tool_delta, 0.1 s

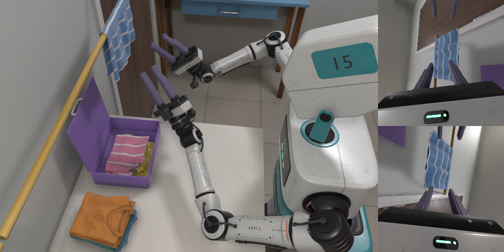R -108 734 1069, -67 -72 -18, 74 -67 -9, 50. L -131 730 892, -52 -68 52, -67 70 25, 50. Base. Camera 1054, 0 74 67, 100 0 0

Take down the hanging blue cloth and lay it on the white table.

R502499503499500500500 L479502494501490509500
